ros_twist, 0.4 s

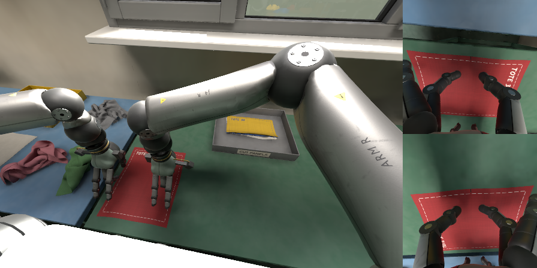R 356 171 856, 0 0 -100, -100 -2 0, 33, tips 0 -26 145, 23 103 129, 0 25 147, -23 101 131. L 349 370 855, 0 1 -100, 100 2 0, 33, tips 0 26 145, 23 -102 129, 0 -25 147, -23 -102 129. Base. Camera 131 16 1373, 65 11 -75, 16 -99 0

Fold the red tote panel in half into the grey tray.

right_twist: {linear: {x: -0.003, y: -0.001, z: -0.019}, angular: {x: 0.00, y: 0.00, z: -0.02}}
right_gripper: {position: 0.033}
right_thumb: {thumb_x: 0.000, thumb_y: 0.000, thumb_z: 0.000}
right_index: {index_x: 0.000, index_y: 0.000, index_z: 0.000}
right_middle: {middle_x: 0.000, middle_y: 0.000, middle_z: 0.000}
right_ring: {ring_x: 0.000, ring_y: 0.000, ring_z: 0.000}
left_twist: {linear: {x: 0.000, y: 0.002, z: -0.018}, angular: {x: 0.00, y: 0.01, z: 0.00}}
left_gripper: {position: 0.034}
left_thumb: {thumb_x: 0.000, thumb_y: 0.000, thumb_z: 0.000}
left_index: {index_x: 0.000, index_y: 0.000, index_z: 0.000}
left_middle: {middle_x: 0.000, middle_y: 0.000, middle_z: 0.000}
left_ring: {ring_x: 0.000, ring_y: 0.000, ring_z: 0.000}
cmd_vel: {linear: {x: 0.000, y: 0.000}, angular: {z: 0.000}}
